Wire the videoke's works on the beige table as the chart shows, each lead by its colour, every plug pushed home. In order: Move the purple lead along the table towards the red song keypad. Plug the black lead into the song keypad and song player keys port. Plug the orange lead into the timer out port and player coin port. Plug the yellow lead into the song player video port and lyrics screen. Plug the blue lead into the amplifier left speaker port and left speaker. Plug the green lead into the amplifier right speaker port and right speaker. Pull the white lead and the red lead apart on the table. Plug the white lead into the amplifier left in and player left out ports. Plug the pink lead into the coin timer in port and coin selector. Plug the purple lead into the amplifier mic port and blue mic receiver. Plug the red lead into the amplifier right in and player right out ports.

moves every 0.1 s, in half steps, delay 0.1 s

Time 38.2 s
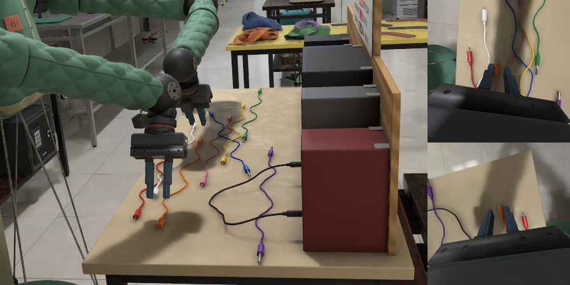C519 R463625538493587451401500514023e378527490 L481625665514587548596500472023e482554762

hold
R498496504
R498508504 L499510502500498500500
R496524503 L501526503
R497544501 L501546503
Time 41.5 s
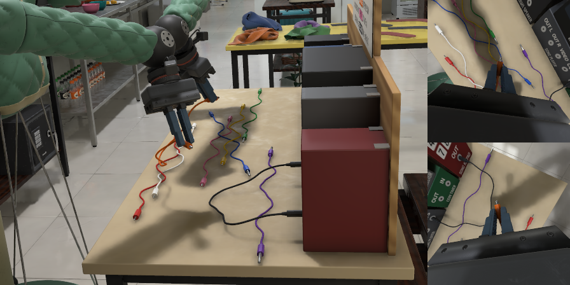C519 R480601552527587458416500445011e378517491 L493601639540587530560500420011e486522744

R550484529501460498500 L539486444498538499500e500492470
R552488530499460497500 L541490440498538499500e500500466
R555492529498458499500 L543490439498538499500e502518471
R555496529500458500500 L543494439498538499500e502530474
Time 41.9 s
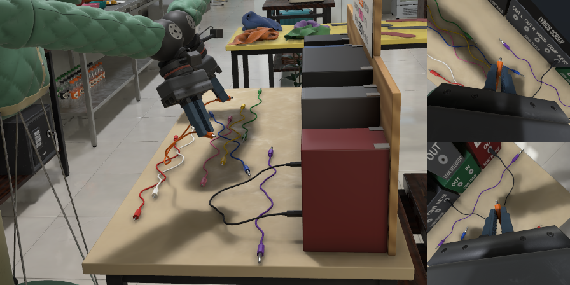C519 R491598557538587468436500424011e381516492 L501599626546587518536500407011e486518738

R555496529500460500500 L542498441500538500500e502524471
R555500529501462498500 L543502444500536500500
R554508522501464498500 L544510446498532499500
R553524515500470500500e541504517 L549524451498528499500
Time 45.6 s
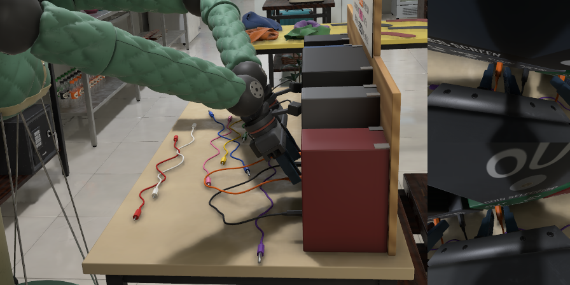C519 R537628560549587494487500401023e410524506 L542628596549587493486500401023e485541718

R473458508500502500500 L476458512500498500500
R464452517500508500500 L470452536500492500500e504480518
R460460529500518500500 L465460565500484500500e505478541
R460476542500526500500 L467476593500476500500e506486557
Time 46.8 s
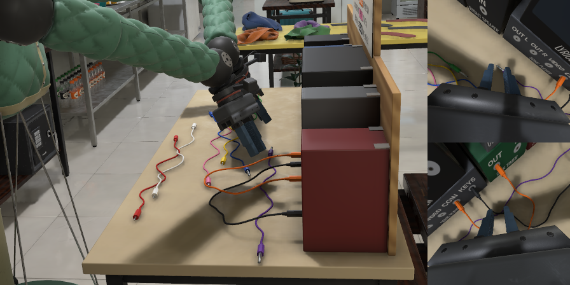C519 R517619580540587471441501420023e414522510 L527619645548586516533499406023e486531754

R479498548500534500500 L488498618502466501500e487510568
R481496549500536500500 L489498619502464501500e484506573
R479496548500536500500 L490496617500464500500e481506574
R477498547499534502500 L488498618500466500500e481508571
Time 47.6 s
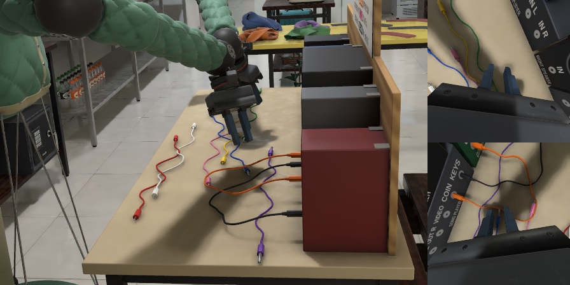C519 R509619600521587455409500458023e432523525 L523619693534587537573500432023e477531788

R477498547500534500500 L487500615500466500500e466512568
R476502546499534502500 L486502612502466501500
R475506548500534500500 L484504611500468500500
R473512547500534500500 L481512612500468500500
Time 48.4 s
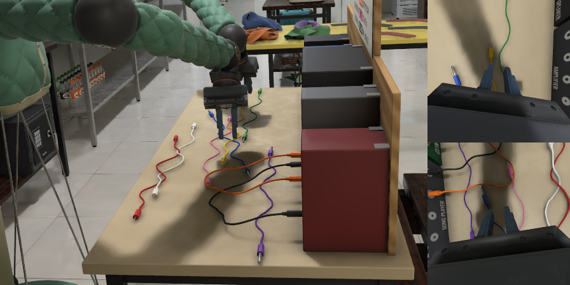C519 R500623619498586450400500505023e444531541 L517623740514587548596500471023e459534820

R486504522500516500500 L488504553500484500500
R490506511502510501500 L491502529500490500500
R493502505 L494500515
R496500500
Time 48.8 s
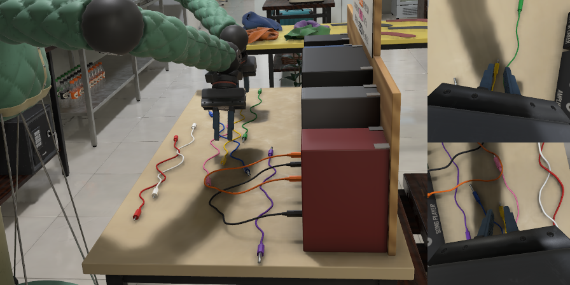C519 R498625623492587451401500516023e447536544 L515625750509587549598500482023e453535828

R497498501500500500500
R498498499
L498498499
hold
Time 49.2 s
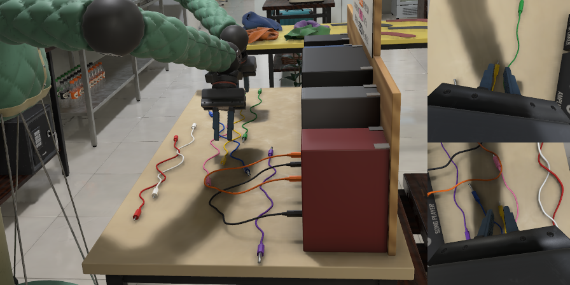C519 R497625624492587451401500516023e447536544 L515625750509587549598500482023e452535828

hold
R497498496 L497496496
R497498494 L497496494
hold
hold
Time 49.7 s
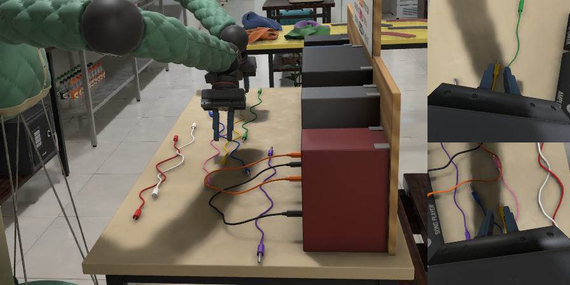C519 R497625623492587451401500516023e447536544 L515625750509587549598500482023e453535828

R496498498
hold
R496504498 L498502499e512498486
R496518498500498500500 L498516499501498498500e513508484
R496536498 L497534501e513518484
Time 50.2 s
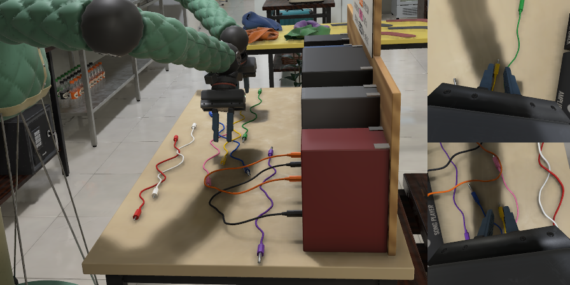C519 R497626623492587451401500516023e446536544 L515626750509587549598500482023e453535828

R496554500500498500500 L497556501e515532481
R498558499501498498500 L498558499e516532479
R498544499 L499542497
R496524498 L498520499
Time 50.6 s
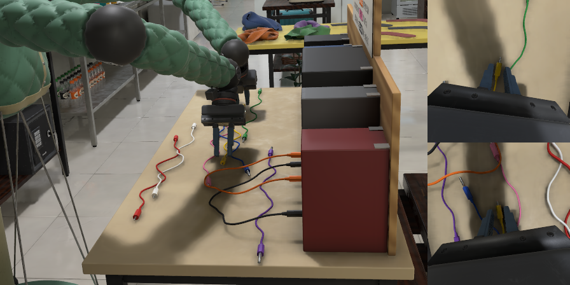C519 R497637623493587450401500515023e447541545 L515637750509586549599500483023e454539826

L496506498
hold
R498498499500500500477 L496496498500500500477
R499498497
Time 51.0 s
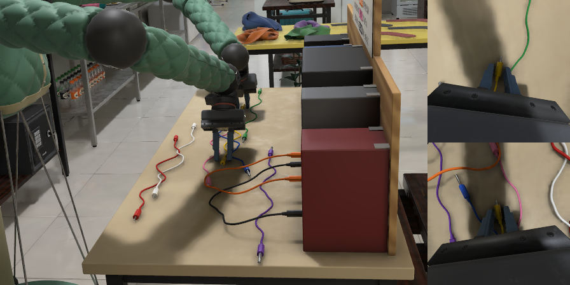C519 R497639623493587451401500515023e447542546 L515639750509587549598500483023e455541825

hold
hold
hold
hold
R497474501500498500500 L499474497500502500500
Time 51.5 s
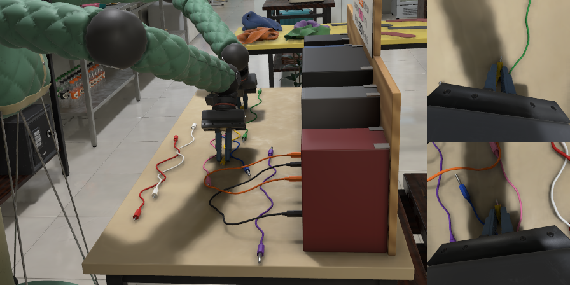C519 R497639623493587450401500515011e447543546 L515639750509587549598500483011e455541825

R499448502500494500500 L498448495500506500500
R499422502500488500500 L497422480500512500500e504472497
R501416498500482500500 L495414466500518500500e513466489
R506418494500472500500 L499416443500526500500e522468475
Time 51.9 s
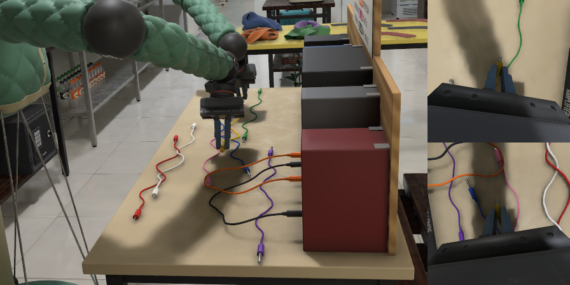C519 R497628623496587450400500509011e447537544 L515628748512587548597500477011e454537827

R507432488500466500500 L499430425502532501500e532476465
R509434487500462500500 L501434412502536501500e537474456
R507442486500462500500 L499440411500538500500
R509438487500460500500 L498440409500540500500e536476449
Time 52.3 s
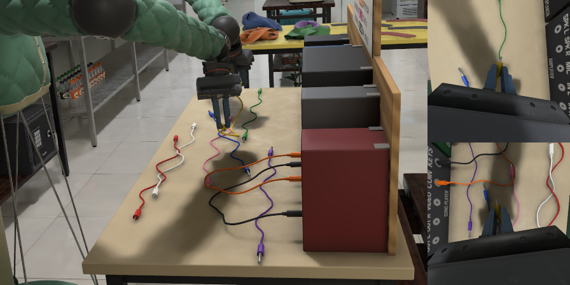C519 R499614621508587451401500484011e444527540 L515614733522587545589501455011e458530822

R507444488500462500500 L497444412501538498500e536472449
R509446482500462500500 L498446406500536500500e537474443
R511448479500464500500 L500450402498536499500e537476438
R507466470500466500500 L499470400500534500500e540492433
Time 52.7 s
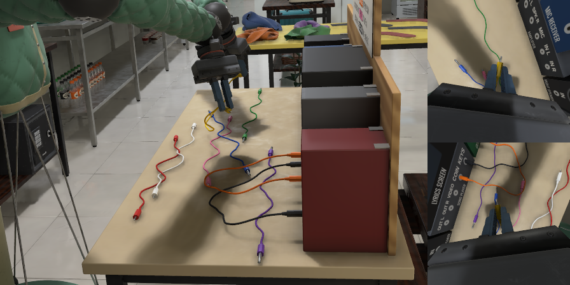C519 R501603618522587455411500455011e437517533 L515603711535587536572500430011e466523810

R512464465501466498500 L501468394500534500500e541490431
R510474460500466500500 L501482387500532500500e544496421
R510482455500466500500 L500490385498532499500e541502418
R512484452500468500500 L502494381498532499500e540502411
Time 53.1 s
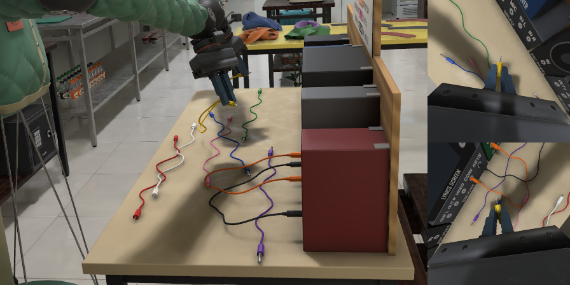C519 R504597610533587462424500435011e429513524 L516599689542587527554500416011e474520795

R512484452501468498500 L503494384500532500500e537502413
R512484452501468498500 L501496383500532500500e535506408
R509486453500468500500 L501496383498532499500e531510412
R511486454500468500500 L500494385498532499500e527508410
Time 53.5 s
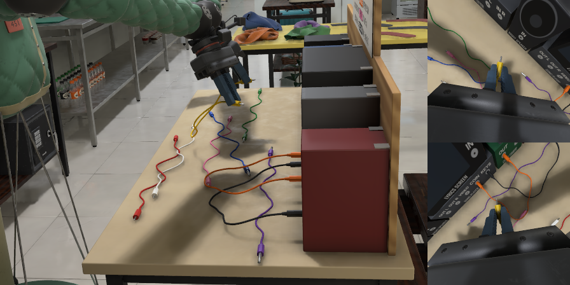C519 R506595601540587470439501421011e420512516 L516598668546587519536501407011e479520782

R510484455500468500500 L502494386498532499500e524508407
R510484455500468500500 L502496386498530499500e521508409
R512484456498468499500 L502498386498530499500e518512410
R516490457500472500500 L506506395500530500500e514518417
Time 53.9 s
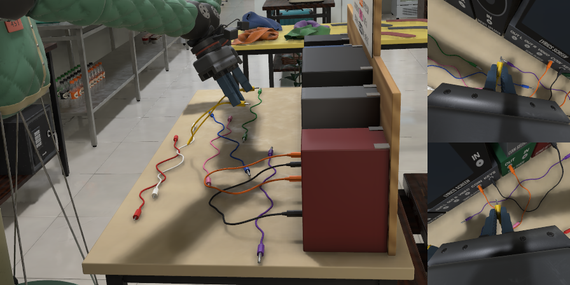C519 R509593591545587480458500409011e409512508 L517598643550587508515500401011e483519764

R522496462501474498500 L514514405500526500500e512524422
R529506466500478500500 L524532420498522499500e510536430
R536510470498480499500 L532546431498520499500e508546438
R545520474500484500500 L543562448498516499500e506552442
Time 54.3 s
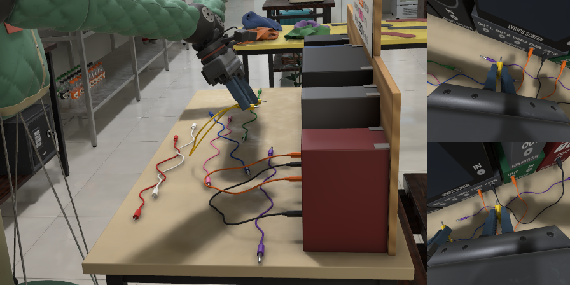C519 R514593583548587488475500403011e402513503 L520603624550587499498500400011e486522748

R552528478500488500500 L551576459498512499500e506560446
R555530482500492500500 L554580467498508499500e501564451
R554528483499492497500 L552580473500508500500e499566454
R541522487501494498500 L542562481500506500500e497552462
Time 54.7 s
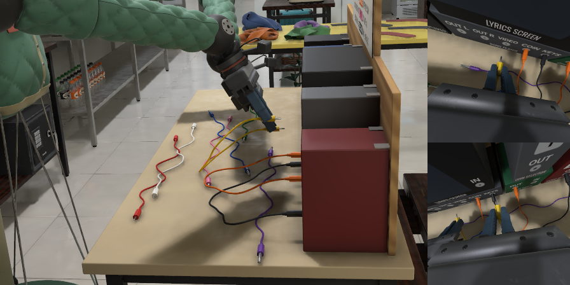C519 R525599578549587492483500401011e404515504 L531619614550587495489500401011e486532739

R525516491500496500500 L526544489498504499500e498542470
R515502497 L514520496
R506502501 L506514501
hold
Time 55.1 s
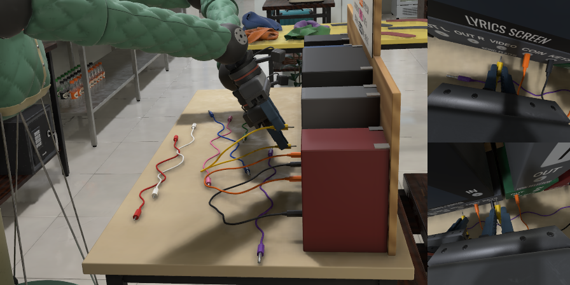C519 R531603575549587493486500401011e407518505 L536628611550586493486500401011e486539734

R499496502
hold
L499498502
hold
hold
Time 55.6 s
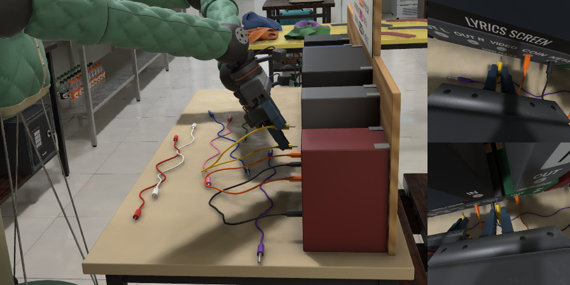C519 R531603575549587493486500401011e407518506 L537628611550586493487500401011e486539734

R497496505 L497496505
R498496508 L499496506
L499496506
R498496504
hold
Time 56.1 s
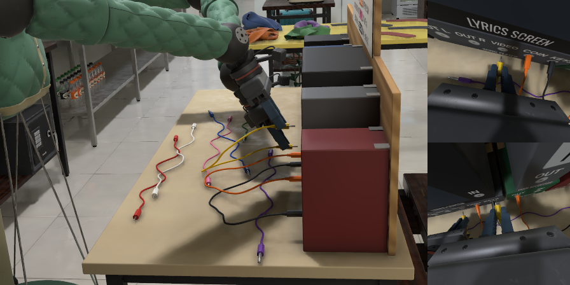C519 R531603576549587493486500401011e408518506 L537628612550586493487500401011e486539734

hold
L507496499501500503500
L516496499
L521498500
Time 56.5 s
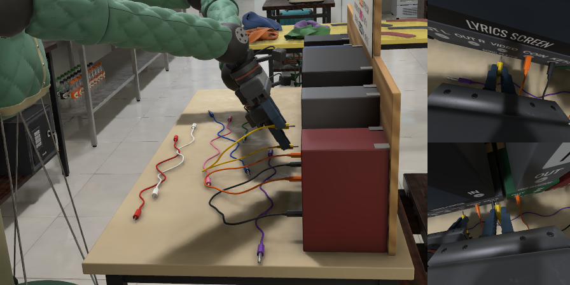C519 R531603576549587493486500401011e408518506 L538628612549587493487500401011e486539734

L519498499
L519496499500500500500
L521494500
L523498499e498510478
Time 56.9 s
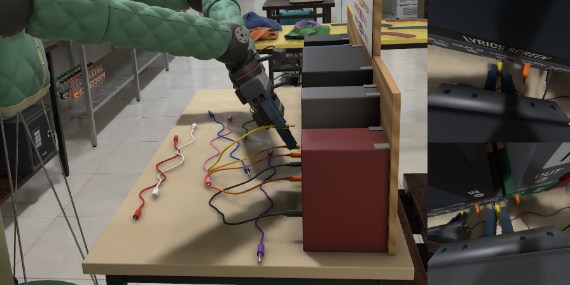C519 R531603576549587493486500401011e408518506 L543628611548588494487500401011e486540732

L521498500
L519498499
hold
hold
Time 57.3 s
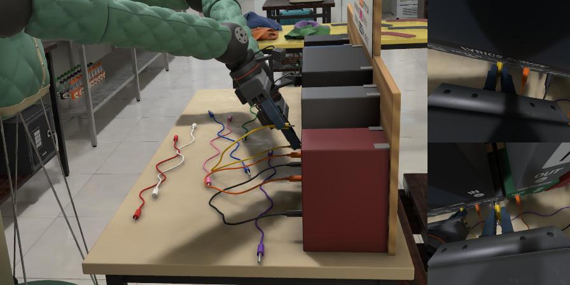C519 R531603576549587493486500401011e408518506 L544628611547588494487500401011e486540731

L504498502
L499498502499500497512
L496498503
hold
hold
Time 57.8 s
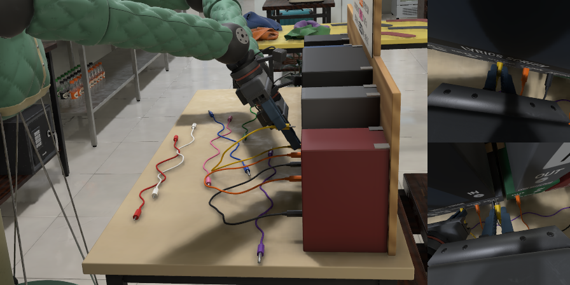C519 R532603576549587493486500401011e408518506 L544628611548587494487501401023e486540732

L495490502
L487476502
L478460504499502497500
R498496508 L474458511e501482507
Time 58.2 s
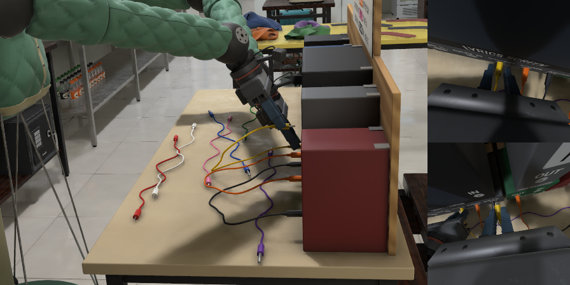C519 R531603576549587493486500401011e408518506 L543625611549587494487500401023e486538733

R500496513500498500500 L473464522
R503496529 L463462539
R505498541499498502500 L452458552
R504496543 L457460552
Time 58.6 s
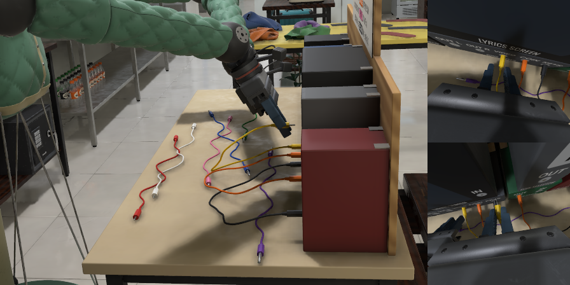C519 R532603578549587494487501401011e409517507 L537619615549587493486500401023e486533738

R504498531499498502500e526508518 L465468540e499486531
R509498514e523500517 L480482521e497494510
R515498501 Le500502496
R519496499
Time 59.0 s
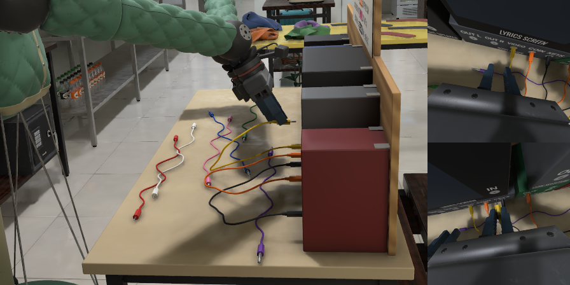C519 R533603584548587494488500401011e413517510 L531613623550587493486500401023e486529747

R521498500
R520494501
R518494500 L497496505
R521498500
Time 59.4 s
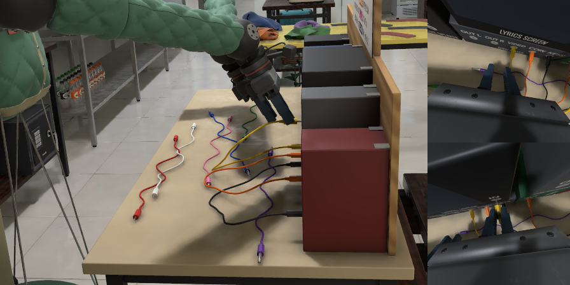C519 R537603584548588494488500401011e416517512 L530613623549587493486500401023e486529747

R521498500
R516498499
hold
hold
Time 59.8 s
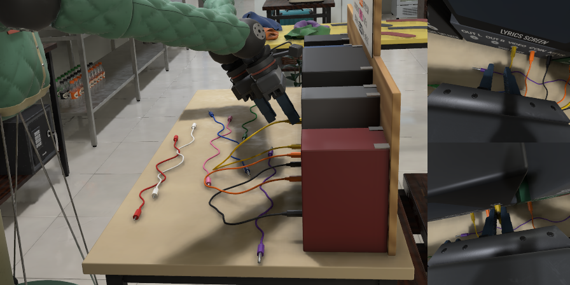C519 R540603584547588494488500401011e418517513 L530613623549587493486500401023e486529747

hold
R502498501
R496498503501500498512
hold
hold
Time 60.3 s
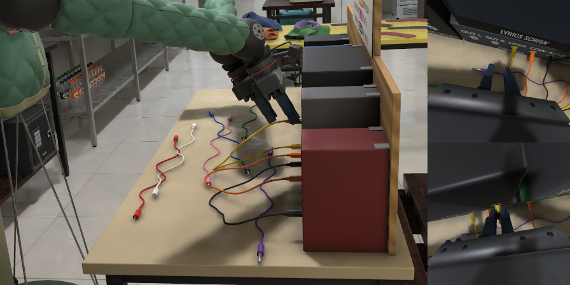C519 R540603584548588494488501401023e417517513 L531613623549587493486500401023e486529747

hold
R494490503 L495494504
R485474503499500497500 L492496516498494499500
R474458507499502497500 L486498531498486499500
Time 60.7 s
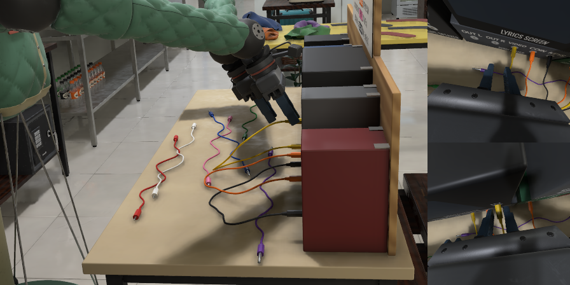C519 R540602584548588494488501401023e417517513 L530613624549587493486500401023e486529748

R460454515499508497500e495484497 L479500552500476500500
R451460524499516497500e501482503 L473502567500468500500
R446474533498524499500 L469506581500462500500
R446490537500530500500 L467510584500460500500
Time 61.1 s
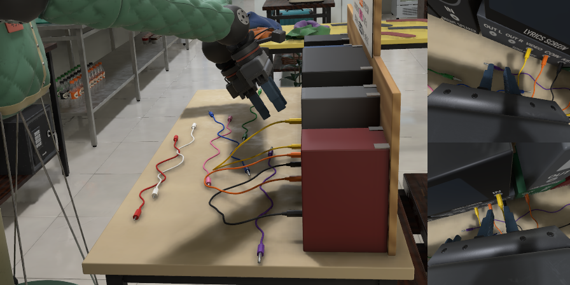C519 R531594587550586490480501402023e413513510 L526613635550587502505500400023e486528753

R455496537500530500500 L470508582502460501500e496514529
R460498533500530500500 L468508582502460501500e496512529
R470496532499528502500 L465504583502460501500e495510536
R478496529499526502500 L466504586500460500500e492514541
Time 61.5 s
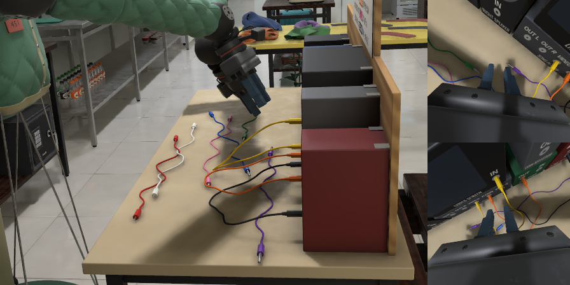C519 R523594594546586480460501409023e416512513 L520616651547587516532500405023e484530762

R486496531500526500500 L469502585500460500500
R492496528500526500500 L467502584500460500500
R497496528500524500500 L467500584502460501500
R496498525500524500500 L468502582502460501500e488516539
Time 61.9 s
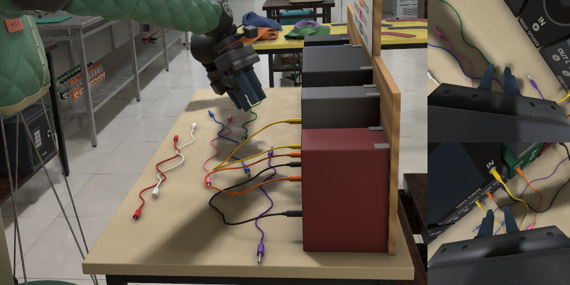C519 R521594600541587471442500419023e423511519 L513617671540587530560500420023e481533775

R494498524500524500500 L466502582500460500500e487510543
R494498524500524500500 L466502582500462500500
R496496525500524500500 L465500583502462501500
R495496527499524502500 L466502582502460501500
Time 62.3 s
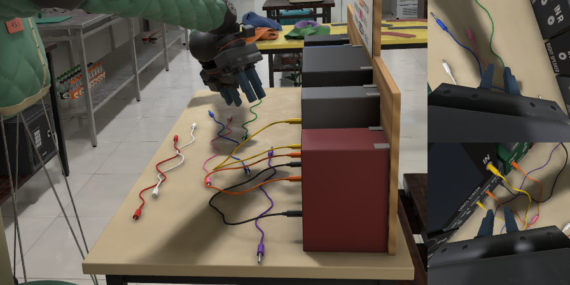C519 R520594604536587466430501428023e428511524 L507617685531587538578500437023e479534783

R495496527499526502500 L465504583500460500500e477518551
R493498526498526499500 L468504582500460500500e476512555
R491496525498524499500 L468504582500460500500
R489498526500524500500 L464508581502460501500
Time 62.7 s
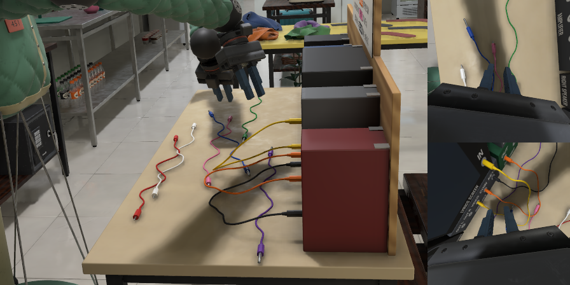C519 R519594609529586459418500442023e434511530 L501619702519587546592500461023e474536796

R489496526500524500500 L463510582502460501500
R484498526500526500500e530506536 L466512582500460500500e466516556
R482498525500524500500 L467514580500460500500e463516557
R482496525500524500500 L466514577500462500500e462516555
